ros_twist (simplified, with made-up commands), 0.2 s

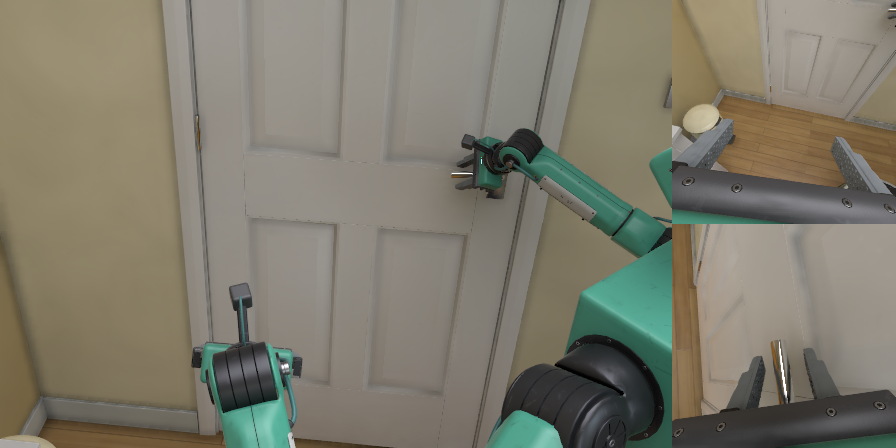R 808 -371 1014, 75 -4 -66, 55 -52 65, 44. L 453 439 1163, 68 -43 -59, -59 -80 -10, 110. Camera -248 864 1932, 64 -53 -56, -61 -79 4

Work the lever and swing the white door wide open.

right_twist: {linear: {x: 0.000, y: 0.002, z: -0.004}, angular: {x: 0.00, y: 0.00, z: 0.00}}
right_gripper: {position: 0.004}
left_twist: {linear: {x: 0.000, y: 0.000, z: 0.000}, angular: {x: 0.00, y: 0.00, z: 0.00}}
left_gripper: {position: 0.110}
